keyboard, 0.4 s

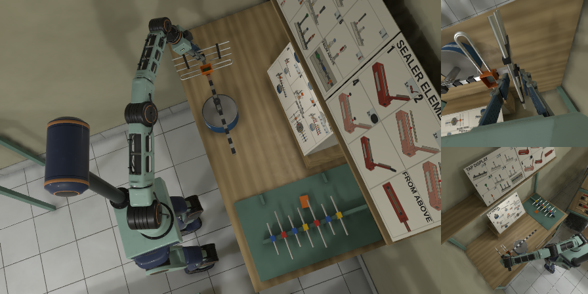R -272 1574 952, 37 92 11, -29 1 96, 29. Base. Camera 1782, -11 94 31, 99 11 0

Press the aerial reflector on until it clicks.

> d5 f11 w1
